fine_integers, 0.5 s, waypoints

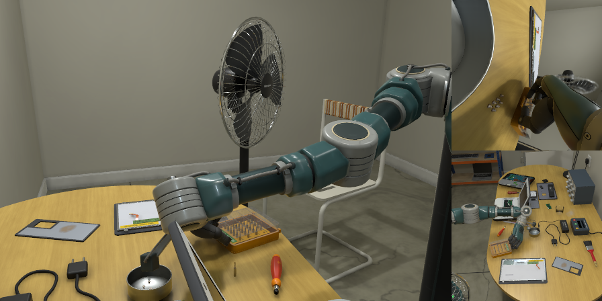R 471 -449 18, -65 38 -66, -51 -86 0, 9, tips 18 30 106, 18 65 107, 6 43 75, -10 40 66, -21 39 60. Camera 1108 -102 413, -85 -45 -29, -47 88 0
47076,-44930,1782,-25865,7037,11782,928,1767,2984,10636,1774,6489,10734,641,4336,7477,-1000,4019,6632,-2143,3909,5981

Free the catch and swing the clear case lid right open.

46712,-44669,1782,-25770,7017,11954,1042,1762,2998,10635,1767,6484,10735,636,4344,7495,-978,4065,6619,-2095,3911,5901
